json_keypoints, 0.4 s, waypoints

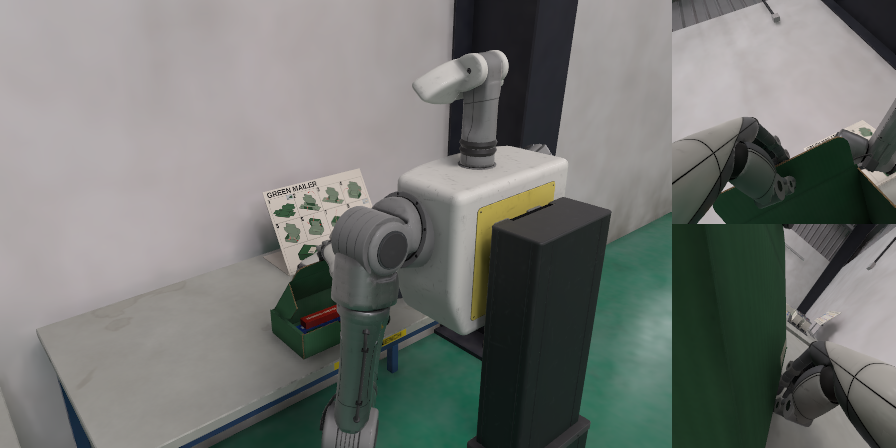R 663 -14 859, 1 31 -95, 3 95 31, 3, tips 17 41 134, 26 61 136, 6 60 135, -11 61 131. L 512 1 1043, 77 -28 -57, -59 2 -81, 8, tips 17 -39 133, 24 -62 135, 6 -64 135, -11 -63 132. Base. Camera -603 810 1726, 74 -55 -39, -61 -80 -3
{"right": {"points": [662.4, -51.1, 973.3, 662.9, -25.0, 855.6, 663.5, -2.7, 862.9], "thumb": [17.0, 41.0, 134.2], "index": [25.6, 61.1, 136.0], "middle": [6.5, 60.1, 135.0], "ring": [-11.4, 61.2, 131.4]}, "left": {"points": [418.6, 34.3, 1110.9, 503.3, 0.8, 1031.5, 519.8, 0.4, 1054.2], "thumb": [16.7, -38.8, 132.9], "index": [24.1, -62.0, 134.5], "middle": [6.3, -64.2, 134.6], "ring": [-11.0, -63.2, 131.8]}, "base": [0.0, 0.0, 0.000]}

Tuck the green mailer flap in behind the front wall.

{"right": {"points": [662.3, -51.1, 973.2, 662.9, -25.1, 855.5, 663.5, -2.7, 862.8], "thumb": [16.9, 40.8, 134.3], "index": [24.6, 60.1, 136.0], "middle": [6.4, 60.0, 135.0], "ring": [-11.4, 62.0, 131.3]}, "left": {"points": [418.7, 34.3, 1110.8, 505.8, 0.8, 1034.7, 517.5, 0.5, 1050.9], "thumb": [19.8, -66.7, 121.3], "index": [22.0, -46.0, 127.3], "middle": [6.3, -55.6, 130.7], "ring": [-11.0, -59.2, 130.8]}}
